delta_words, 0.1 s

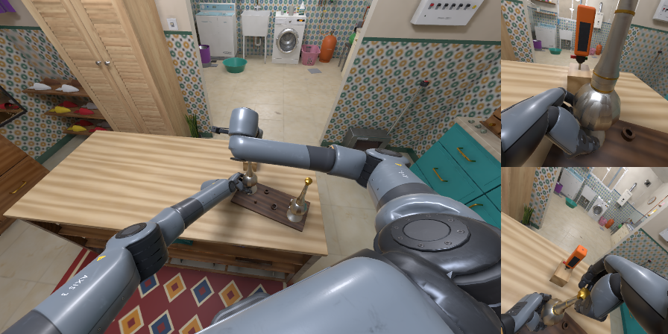R -4 473 494, 0 100 -2, 29 2 96, 19, tips 16 28 124, 25 64 124, 6 64 124, -14 43 56. L -10 713 495, 69 73 0, 8 -7 -99, 25, tips 22 -18 124, 26 -74 124, 6 -44 69, -13 -42 61. Base. Camera 741, 0 75 66, 100 0 0

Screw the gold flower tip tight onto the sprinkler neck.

R right 1 down 2 away 2 ccw 25 open 4t500498500i500503500m500503500r500500500 L left 2 down 13 near 4 tipnear 1 tipleft 1 close 15t496491498i500507499m500500500r500500499 B500500500
